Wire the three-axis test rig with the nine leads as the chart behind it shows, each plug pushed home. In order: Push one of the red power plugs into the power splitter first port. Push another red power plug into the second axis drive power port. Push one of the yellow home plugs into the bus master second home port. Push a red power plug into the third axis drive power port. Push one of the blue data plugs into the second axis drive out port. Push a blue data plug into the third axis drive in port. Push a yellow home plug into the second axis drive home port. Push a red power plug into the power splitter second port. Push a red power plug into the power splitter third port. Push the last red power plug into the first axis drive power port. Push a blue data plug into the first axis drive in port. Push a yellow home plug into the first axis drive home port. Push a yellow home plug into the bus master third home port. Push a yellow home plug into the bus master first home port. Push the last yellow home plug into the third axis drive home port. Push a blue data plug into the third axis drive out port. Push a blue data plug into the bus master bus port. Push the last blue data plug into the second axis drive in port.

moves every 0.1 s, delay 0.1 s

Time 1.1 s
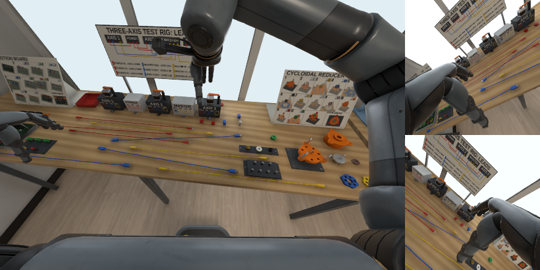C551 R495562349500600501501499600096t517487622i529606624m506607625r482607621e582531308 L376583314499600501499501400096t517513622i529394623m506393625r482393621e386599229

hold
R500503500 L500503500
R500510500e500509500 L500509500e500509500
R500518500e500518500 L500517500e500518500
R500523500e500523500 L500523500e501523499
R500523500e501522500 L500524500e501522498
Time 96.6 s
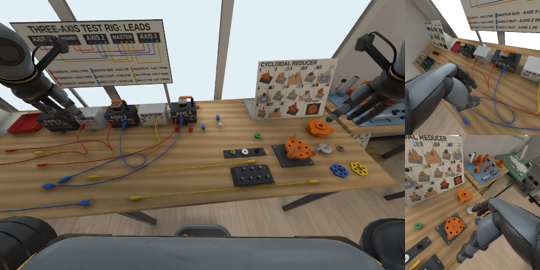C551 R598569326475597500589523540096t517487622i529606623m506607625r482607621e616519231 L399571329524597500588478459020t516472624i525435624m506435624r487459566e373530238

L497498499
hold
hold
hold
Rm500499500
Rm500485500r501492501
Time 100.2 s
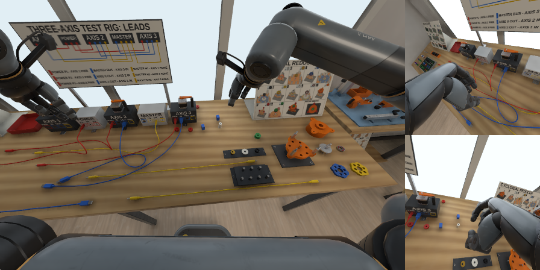C551 R522576353475597504534505594011t517528607i526565609m506544575r487540567e607540290 L398570329525597499588477458020t516472624i525435624m506435624r487459566e373531237

B497500513
B495500521
R499499499500499500500 L499500498 B494500527
B493500532
B492500538
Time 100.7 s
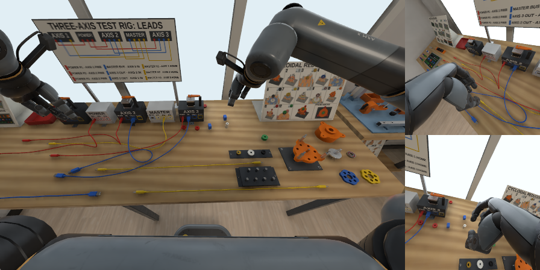C551 R522576353475597503533506594011t517528607i526565609m506544575r487540567e607540290 L398570328525597499588477458020t516472624i525435624m506435624r487459566e373531237

R500500500 B490500545
L499500499 B489499551
B488499555
R498499499 B487499559
B486499564
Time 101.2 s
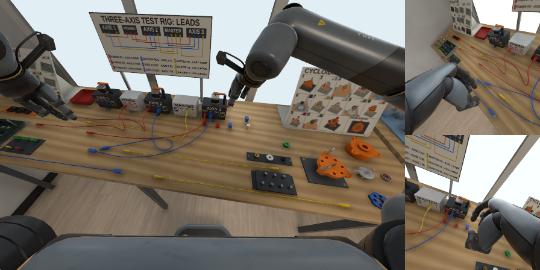C551 R522576353475597503533506594011t517528607i526565609m506544575r487540567e607540291 L397570328525597499588477458020t516472624i525435624m506435624r487459566e373531237

B485499569
L500499499 B484499573
L500499499500499500500 B483499577
B483499580
L500500499 B483498581
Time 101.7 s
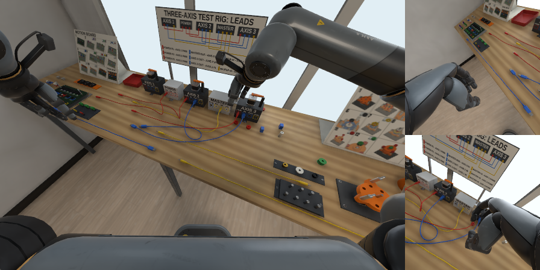C551 R522576353475597503533506594011t517528607i526565609m506544575r487540567e607540291 L397570328525597499588477459020t516472624i525435624m506435624r487459566e373531237

B483498583
B482498584
B482498584
B482498584
B482498583
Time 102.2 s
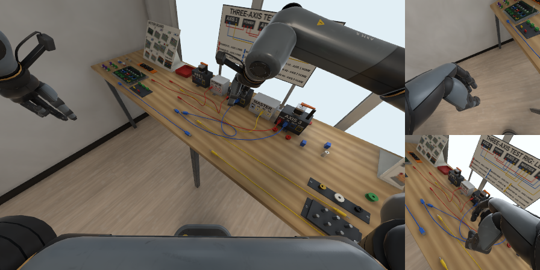C551 R522576353475597503533506594011t517528607i526565609m506544575r487540567e607540291 L397570328525597499588477459020t516472624i525435624m506435624r487459566e373531237

B482498582
B483498581
B484498579
B484498576
B485498573
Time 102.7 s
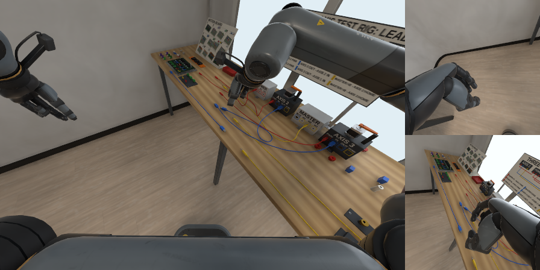C551 R522576353475597503533506594011t517528607i526565609m506544575r487540567e607540291 L397570328525597499588477459020t516472624i525435624m506435624r487459566e373531237

B486498568
B487498564
B487498560
B488498555
L501499500 B490498549
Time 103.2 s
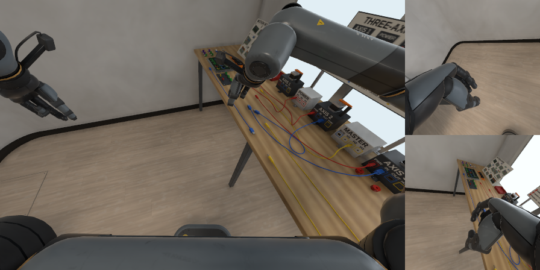C551 R522576353475597503533506594011t517528607i526565609m506544575r487540567e607540291 L397570328525597499588477459020t516472624i525435624m506435624r487459566e373531237

B491498542
B493498537
R502500500 L501500501 B494498531
L501500501 B495498525
B497498519
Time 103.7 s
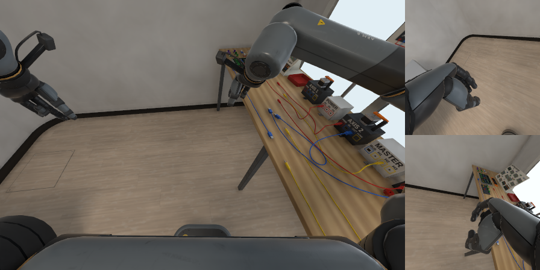C551 R522576353475597503533506594011t517528607i526565609m506544575r487540567e607540290 L398570328525597499588477459020t516472624i525435624m506435624r487459566e373531237

L501500500 B499498512
R501501501 L501500501500501500500
B503498504
L501500501 B508499502
B513499502
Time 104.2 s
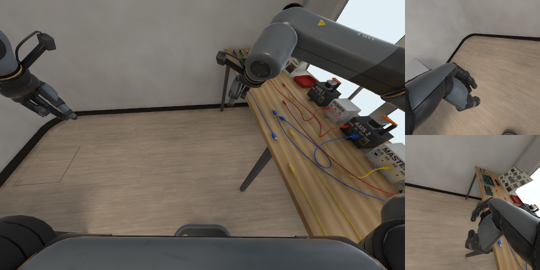C551 R522576354475597503533505594011t517528607i526565609m506544575r487540567e607540291 L398570329525597499588477458020t516472624i525435624m506435624r487459566e373531238

L500501502 B518499503
B524499504
B529499505
B534499507
B538500507
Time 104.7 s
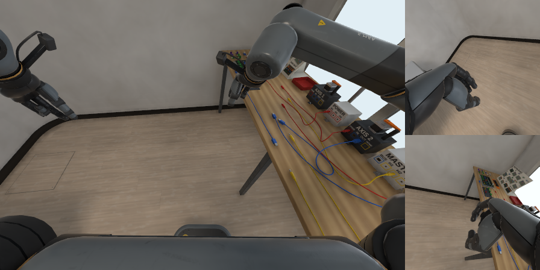C551 R522576353475597503533505594011t517528607i526565609m506544575r487540567e607540291 L398570329525597499588477458020t516472624i525435624m506435624r487459566e373531237

B543500507
B547500505
B552501503
B555501503
B559501501
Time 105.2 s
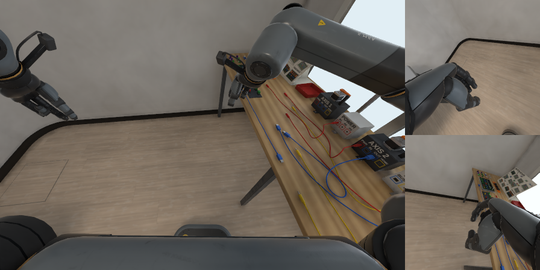C551 R522576353475597503533505594011t517528607i526565609m506544575r487540567e607540291 L398570329525597499588477458020t516472624i525435624m506435624r487459566e373531237

B562501499
B565501498
B568501496
B570501495
B572501494
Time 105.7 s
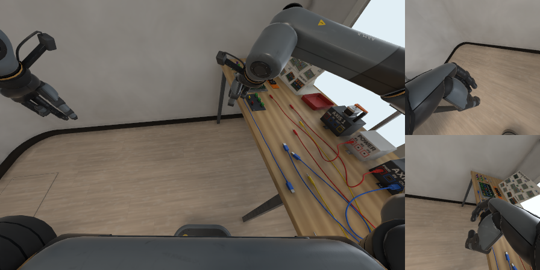C551 R522576353475597503533505594011t517528607i526565609m506544575r487540567e607540291 L398570329525597499588477458020t516472624i525435624m506435624r487459566e373531237

B573501493
B575501491
B575501491
B575500490
B576500489
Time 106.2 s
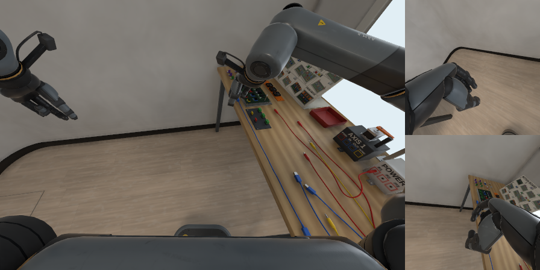C551 R522576353475597503533506594011t517528607i526565609m506544575r487540567e607540290 L398570328525597499588477458020t516472624i525435624m506435624r487459566e373531237

B575500490
B574500492
B573500491
B572500492
B569500492
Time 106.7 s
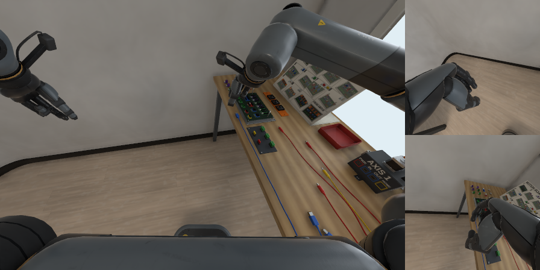C551 R522576353475597503533506594011t517528607i526565609m506544575r487540567e607540290 L398570328525597499588477458020t516472624i525435624m506435624r487459566e373531237

B567500492
B565500492
B561500493
B558500493
B554500494
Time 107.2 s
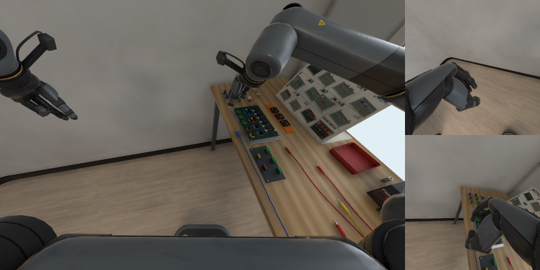C551 R522576353475597503533506594011t517528607i526565609m506544575r487540567e607540290 L398570328525597499588477458020t516472624i525435624m506435624r487459566e373531237

B550500494
B546500495
B542500495
B538500496
B533500496
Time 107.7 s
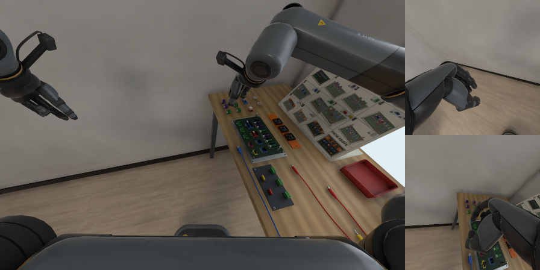C551 R522576353475597503533506594011t517528607i526565609m506544575r487540567e607540290 L398570328525597499588477458020t516472624i525435624m506435624r487459566e373531237

B527500497
B522500498
B517500498
B511500499
B506500500
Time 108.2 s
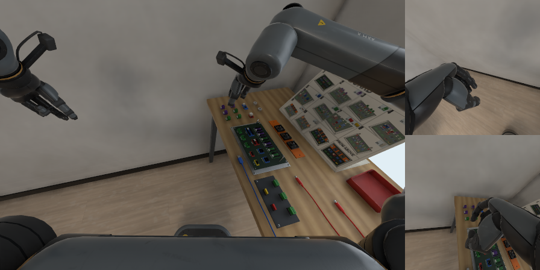C551 R522576353475597503533506594011t517528607i526565609m506544575r487540567e607540290 L398570328525597499588477458020t516472624i525435624m506435624r487459566e373531237

B502500499
B500500495
B499500487
B500500477
R502500500 L502500501 B500500468
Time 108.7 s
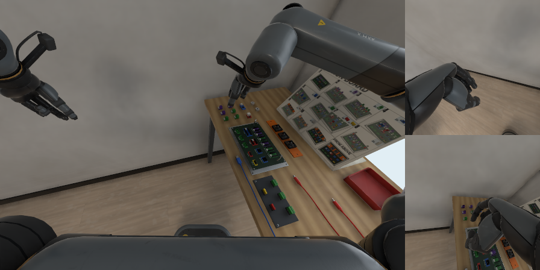C551 R522576353475597503533505594011t517528607i526565609m506544575r487540567e607540291 L398570329525597499588477458020t516472624i525435624m506435624r487459566e373531237

B500500460
B500500454
R501500499 B500500448
B500500442
R501500500500501500500 B500500436
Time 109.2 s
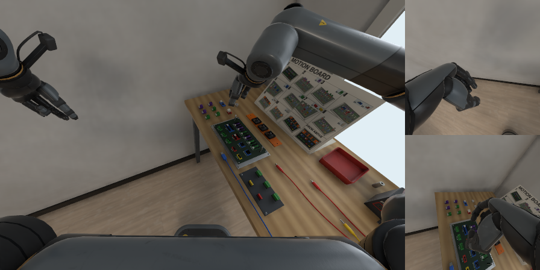C551 R523576353475597503533505594011t517528607i526565609m506544575r487540567e607540290 L398570329525597499588477458020t516472624i525435624m506435624r487459566e373531237

L501500501 B500500431
B500500426
B500500422
L501499500 B500500419
B500500417
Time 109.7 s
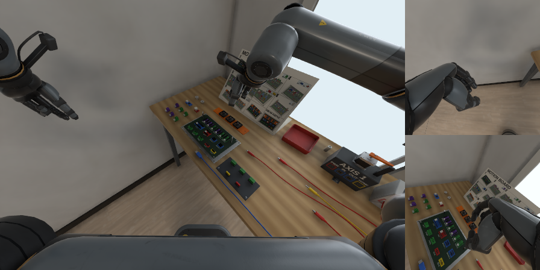C551 R523576353475597503534506594011t517528607i526565609m506544575r487540567e607540290 L398570329525597499588477458020t516472624i525435624m506435624r487459566e373531237

B500500416
B500500414
B500500414
B500500415
B500500418
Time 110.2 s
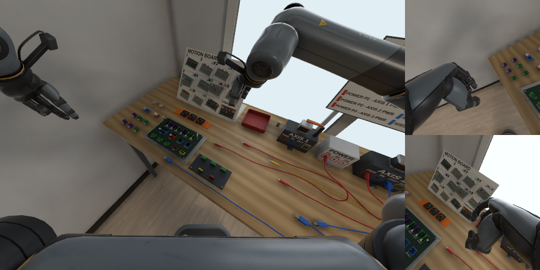C551 R523576353475597503534506594011t517528607i526565609m506544575r487540567e607540290 L398570329525597499588477458020t516472624i525435624m506435624r487459566e373530238

B500500420
B500500423
B500500426
B501500431
L500500499 B501500436
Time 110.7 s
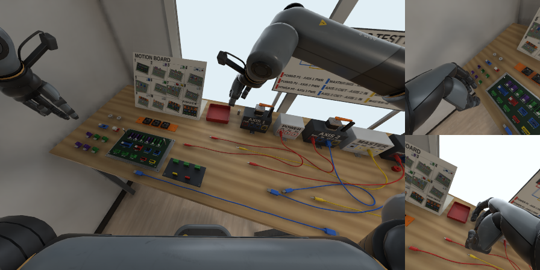C551 R523576353475597503534506594011t517528607i526565609m506544575r487540567e607540290 L398570329525597499588477458020t516472624i525435624m506435624r487459566e373530238

B500500442
L499500499 B500500448
R499499499 B500500455
B500500463
R499500500 L499500500 B500500470
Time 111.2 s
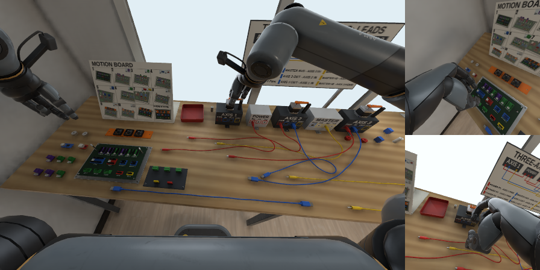C551 R523576353475597503534506594011t517528607i526565609m506544575r487540567e607540290 L398570329525597499588477458020t516472624i525435624m506435624r487459566e373531237

B500500478
R499500500 L499500499 B500500485
R498500500500499500500
L499500499
hold
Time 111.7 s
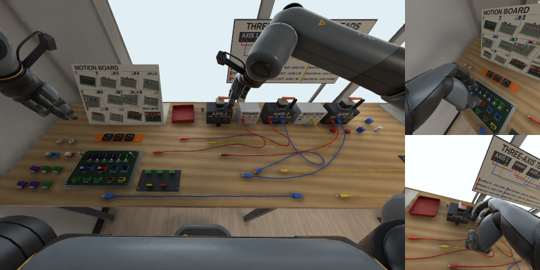C551 R522576353475597503533506594011t517528607i526565609m506544575r487540567e607540290 L398570328525597499588477458020t516472624i525435624m506435624r487459566e373531237

hold
hold
hold
R501509500
R501520500
R502533499
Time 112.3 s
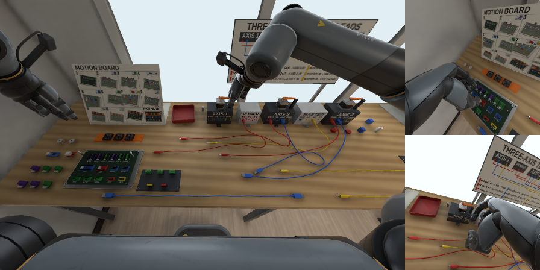C551 R522579354475597503533506594011t517528607i526565609m506544575r487540567e607541290 L398570329525597499588477458020t516472624i525435624m506435624r487459566e373531237

R503542499
R504550499
R503554499
R503557499
R503556499
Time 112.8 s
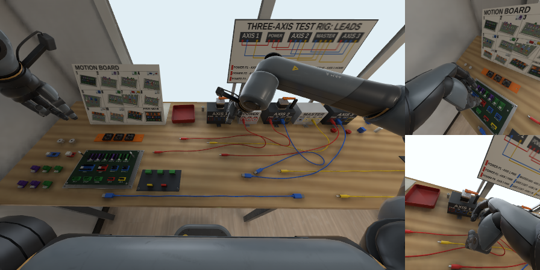C551 R524604353475597503533506594011t517528607i526565609m506544575r487540567e609551289 L398570329525597499588477458020t516472624i525435624m506435624r487459566e373531237

R503547499
R503537500
R502525500
R501515499
hold
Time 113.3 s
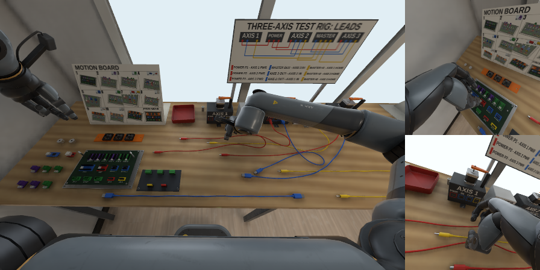C551 R525624353475597503533506594011t517528607i526565609m506544575r487540567e608559289 L398570328525597499588477458020t516472624i525435624m506435624r487459566e373531237

R500501500
hold
hold
R500500500
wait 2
R494506499t500501500i500498500
R487513499t501507498i500493497m500500498r500500498
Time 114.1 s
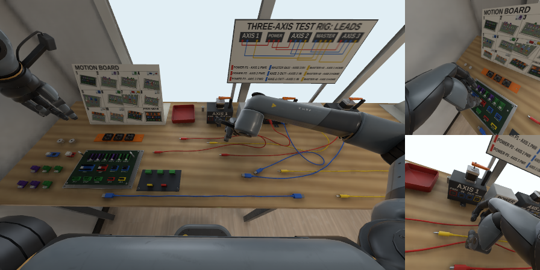C551 R525625353475597503533505594011t517528607i526565609m506544575r487540567e607560290 L398570329525597499588477458020t516472624i525435624m506435624r487459566e373531237

R481519499t500502499i500498499m500499500r500500499
R479521499t501508497i500493497m500500498r500500498
R482521499t499498501i500502502m500500501r500500501
R486518499t500501500i500498500m500501500
R493511499t499497502i500504502m500500501
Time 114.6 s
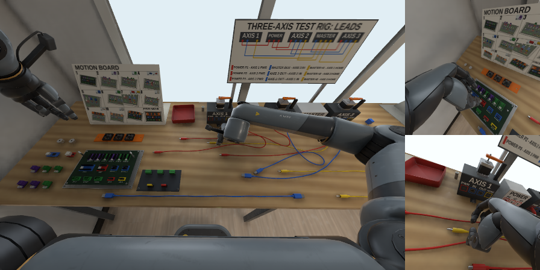C551 R516635353475597503533506594003t518533606i525560608m506544574r487540566e600568295 L398570328525597499588477458020t516472624i525435624m506435624r487459566e373531237

Ri500502501m500500501
hold
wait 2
R500500500
R500502500
R500504500
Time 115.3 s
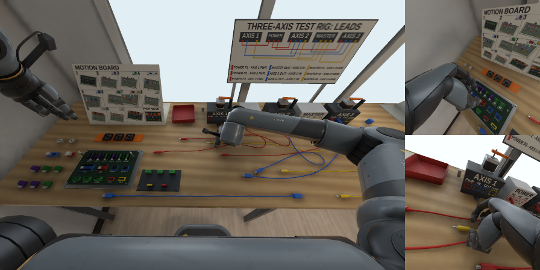C551 R514638353475597503533506594006t517531607i525562609m506544575r487540566e600568296 L398570329525597499588477458020t516472624i525435624m506435624r487459566e373531237

R500505500
R500505500
R499505500
R500505500
R500505500
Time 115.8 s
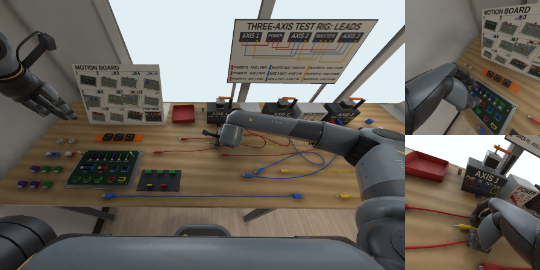C551 R514640353475597503533506594006t517531607i525562609m506544575r487540566e599570296 L398570329525597499588477458020t516472624i525435624m506435624r487459566e373531237

R500505499
R501506499
R501500500t500499500
Rt500499501
R500500500
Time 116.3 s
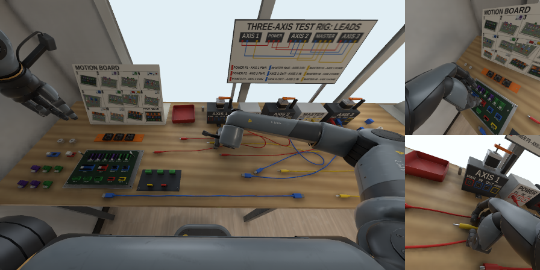C551 R514641353475597503533505594006t517530607i525562609m506544575r487540566e599570296 L398570329525597499588477458020t516472624i525435624m506435624r487459566e373531237

hold
Ri500501501
hold
R498501499
R493501499i500501500
R491501499
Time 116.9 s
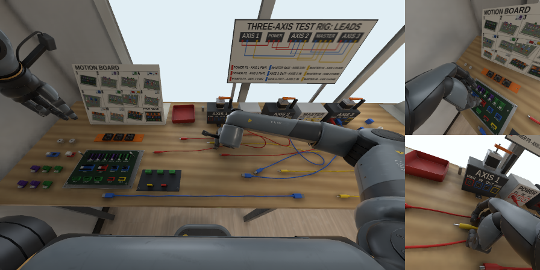C551 R514641353475597503533505594007t517530608i525563609m506544575r487540566e598570296 L398570329525597499588477458020t516472624i525435624m506435624r487459566e373531237

R493501500
R497501500
hold
hold
R498501500t500505500i500495500
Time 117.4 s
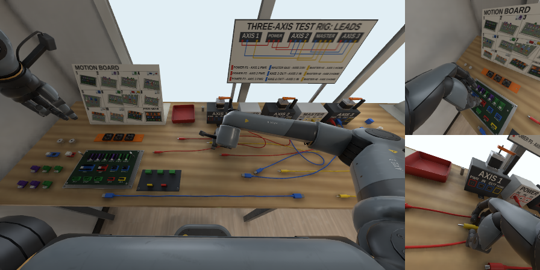C551 R511641353475597503533505594007t517530608i525563609m506544575r487540566e597571297 L398570329525597499588477458020t516472624i525435624m506435624r487459566e373531237

R497501500
R497501500
Rt500503500i500495500
Ri500495500
Rt500502500i500495500
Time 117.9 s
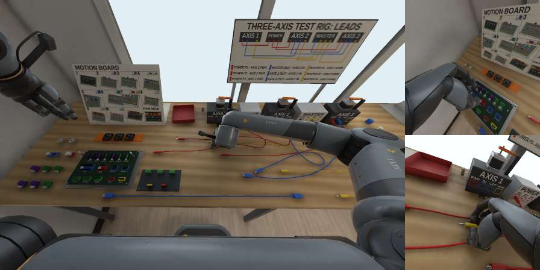C551 R511641353475597504533505594000t517535608i525558610m506544575r487540566e596571298 L398570329525597499588477458020t516472624i525435624m506435624r487459566e373531237

Rt500501499i500497498
Rt501504497i500494496m500500497r500500498
R500501499t501508496i499491495r500500497
R500498499t502511495i499489494m500500497
R500493499m500500497r500500497
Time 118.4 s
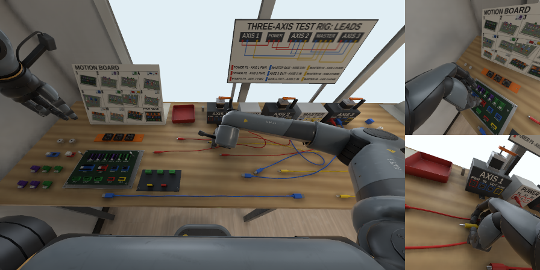C551 R511640352475597503533506594000t516536607i525556609m506544572r487540564e597571297 L398570328525597499588477458020t516472624i525435624m506435624r487459566e373531237

R500485500m500500497r500500497
R501477501t502508496i499491495m500500497
R506467500500503501500t502505498i500494497m500500497r500500497
R514458500499506501500t502504499i500495498m500500497
R526454500497511502500t502505498m500500497r500501497
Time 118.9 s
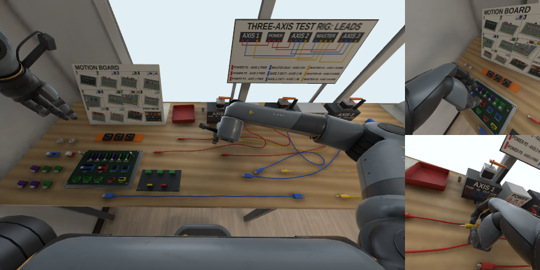C551 R514626352474596504537506593000t516536607i525555609m506544568r487540560e600564297 L398570328525597499588477458020t516472624i525435624m506435624r487459566e373531237

R536455500496516502500t502506497i500494496m500500497
R545460500496520503500t502507496i500493495m500500497r500501498
R550467500495522503500t502508496i499492495m500501498r500501498
R555477499494524504500t502509496i499491495
R558486499494526504500t502510495i499490494m500501499r500501499
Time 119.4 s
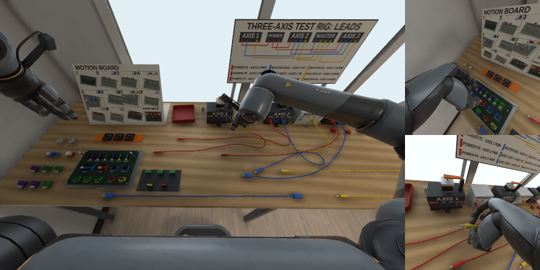C551 R537607352470595507567516572000t516536607i525555609m506545564r487542557e612551285 L398570329525597499588477458020t516472624i525435624m506435624r487459566e373531237

R560492499494527504500
R560495500494527504500r500501500
R560497500494527503500t503508496i499492495
R560497500494527503500t503507497i500493496
R559498499494527504500t503504499i500496498
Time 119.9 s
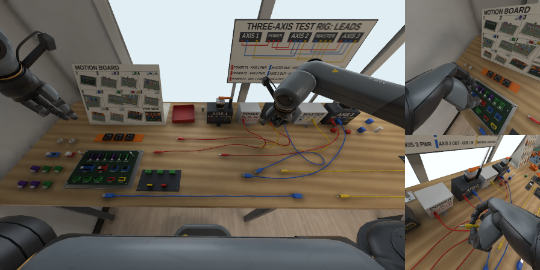C551 R569604352467594513591528529000t516536607i525555609m506545563r486543556e619544271 L398570329525597499588477458020t516472624i525435624m506435624r487459566e373531237

R559501499494527504500t502504499
R557510500495526503500
R554521500495525503500
R549533500495522503500t502506497i500494496
R543539500496519503500t502507497i500493496
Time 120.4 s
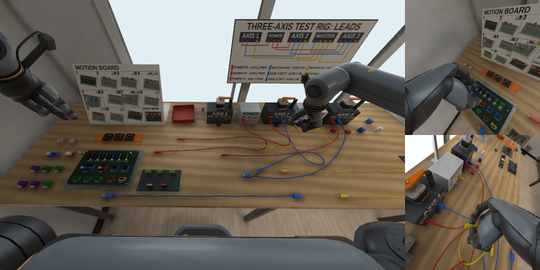C551 R599612352468593519592536482000t517536608i525555609m506545563r486543556e621544265 L398570329525597499588477458020t516472624i525435624m506435624r487459566e373531237

R534537500497515502500t502508496i500492495
R526530500498512501500t502509496i499491495
R517520500499508500500t502510495i499490494
R509511500499505500500
R504505499t502509496i499492495
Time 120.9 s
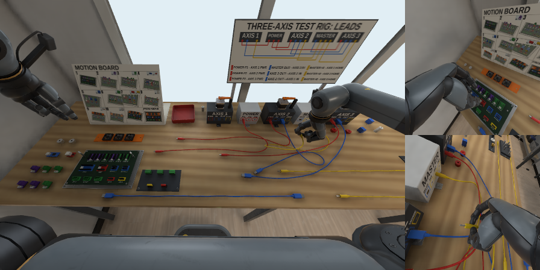C551 R611626352469593521585537463000t516536607i525555609m506545563r486543556e621550267 L398570328525597499588477458020t516472624i525435624m506435624r487459566e373531237

Rt502505498i500495497
Rt502504498
R500500500
hold
hold
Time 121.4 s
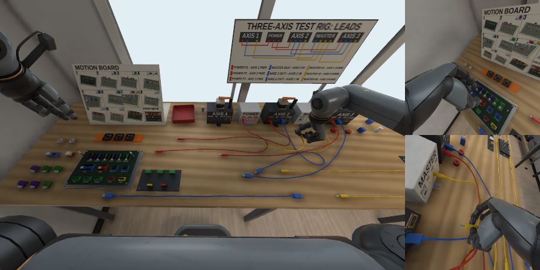C551 R612626352469593521585537462000t516536607i525555609m506545563r486543556e621550267 L398570329525597499588477458020t516472624i525435624m506435624r487459566e373531237

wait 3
R499503515500499500500
R499506530501498500500
R499510538
R500511536t502506497i500494496
R500509531t502507497i500493496
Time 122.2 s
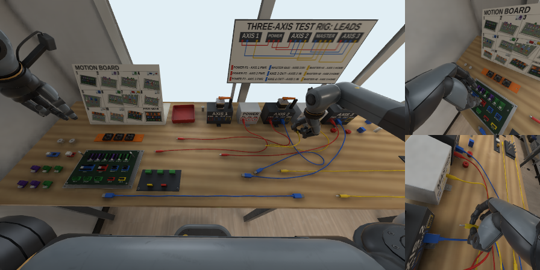C551 R611629364469593521586537464000t516536607i525555609m506545563r486543556e615557279 L398570328525597499588477458020t516472624i525435624m506435624r487459566e373531237

R500505525t502508496i500492495
R500502518t502509496i499491495
R501501513t502510496i499490494
R501500509t502509497i499492495
R500500506t502505498i500495497
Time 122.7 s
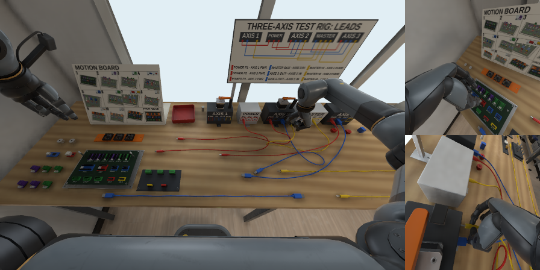C551 R612632375469593521586537464000t516536607i525555609m506545563r486543556e609561287 L398570329525597499588477458020t516472624i525435624m506435624r487459566e373531237

R500500504t502504498i500496497
R500500504
hold
Ri500495497
Rt502506498i500493497
